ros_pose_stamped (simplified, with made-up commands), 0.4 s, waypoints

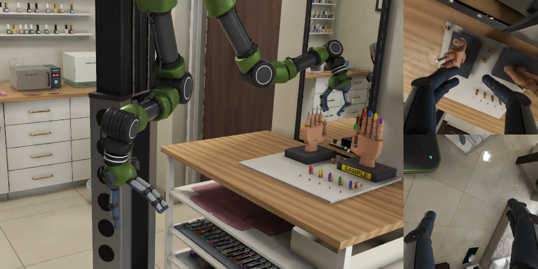R 142 -371 102, 50 0 -87, 87 0 50, 126, tips 0 -75 146, 12 74 147, -12 74 147. L 474 614 226, -15 4 -99, 95 -27 -15, 41, tips 0 30 145, 12 -28 147, -12 -28 146. Base. Camera 708 -1375 637, -36 89 -27, 92 38 4
right_pose: {position: {x: 0.1419, y: -0.3712, z: 0.1025}, orientation: {x: 0.683, y: 0.683, z: 0.183, w: 0.184}}
right_gripper: {position: 0.1261}
right_thumb: {thumb_x: 0.0000, thumb_y: -0.0748, thumb_z: 0.1456}
right_index: {index_x: 0.0115, index_y: 0.0736, index_z: 0.1467}
right_middle: {middle_x: -0.0115, middle_y: 0.0736, middle_z: 0.1467}
left_pose: {position: {x: 0.4742, y: 0.6144, z: 0.2259}, orientation: {x: -0.796, y: -0.601, z: 0.046, w: 0.062}}
left_gripper: {position: 0.0408}
left_thumb: {thumb_x: 0.0000, thumb_y: 0.0295, thumb_z: 0.1451}
left_index: {index_x: 0.0115, index_y: -0.0284, index_z: 0.1465}
left_middle: {middle_x: -0.0115, middle_y: -0.0283, middle_z: 0.1465}
base: {forward: 0.0000, left: 0.0000, turn_left: 0.000}

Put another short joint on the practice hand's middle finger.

left_pose: {position: {x: 0.4990, y: 0.5917, z: 0.1242}, orientation: {x: -0.621, y: -0.781, z: 0.048, w: 0.037}}
left_gripper: {position: 0.0410}
left_thumb: {thumb_x: 0.0000, thumb_y: 0.0297, thumb_z: 0.1448}
left_index: {index_x: 0.0115, index_y: -0.0289, index_z: 0.1464}
left_middle: {middle_x: -0.0115, middle_y: -0.0290, middle_z: 0.1463}
